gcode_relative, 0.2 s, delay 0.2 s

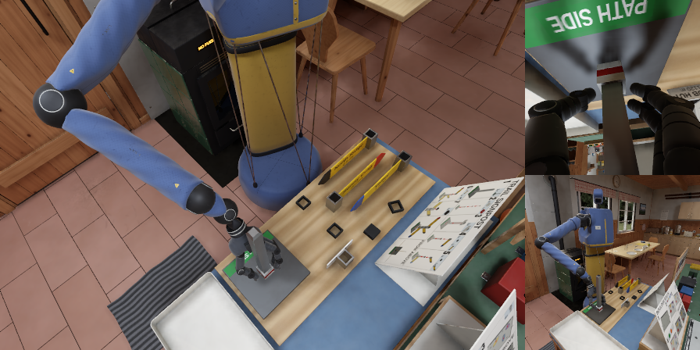R 817 -294 840, 50 23 -83, -22 97 13, 56, tips 0 -40 176, 15 39 178, -15 38 177. Base. Camera 1137 -294 1922, -52 8 -85, 30 95 -10

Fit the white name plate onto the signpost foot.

G91 G1 X-29.0 Y-10.9 Z10.4 A-0.1 B0.1 C-0.5 S60.0
M100 (thumb) 0.0 -1.3 0.0
M100 (index) 0.0 1.3 0.1
M100 (middle) 0.0 1.7 0.1
M100 (base) 0.0 -0.1 0.0
